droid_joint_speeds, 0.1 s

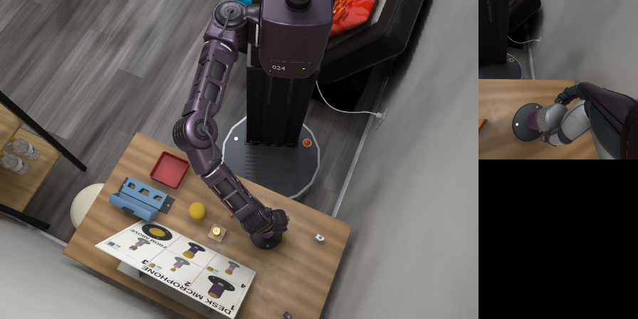R joints 89 16 -124 69 -49 50 101, 507 -26 947, 8 -21 -97, -37 90 -23, 52, tips 13 7 105, 20 71 105, 5 71 105, -9 34 55, -18 33 50. Torso joints 785. Base. Camera 751 -81 2092, -36 -4 -93, -7 100 -2

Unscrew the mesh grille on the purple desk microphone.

[0.00, 0.00, 0.00, 0.00, 0.00, 0.00, 0.00, 0.36, 0.000, 0.000, 0.000, 0.000, 0.000, 0.000, 0.000, 0.000, 0.000, 0.000, 0.000, 0.000, 0.000, 0.000, 0.000, 0.000, 0.000, 0.000, 0.00]
